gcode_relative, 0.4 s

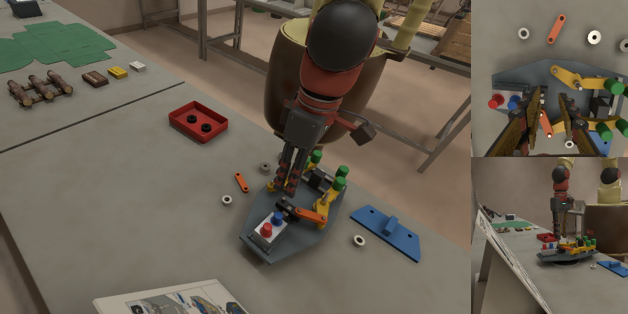R 541 166 126, 0 1 -100, -100 -3 0, 29. Base. Camera 888 255 504, -60 -39 -70, -61 79 8

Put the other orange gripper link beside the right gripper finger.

G91 G1 X-7.4 Y-59.1 Z-6.6 A0.1 B0.2 C-14.9 S28.6
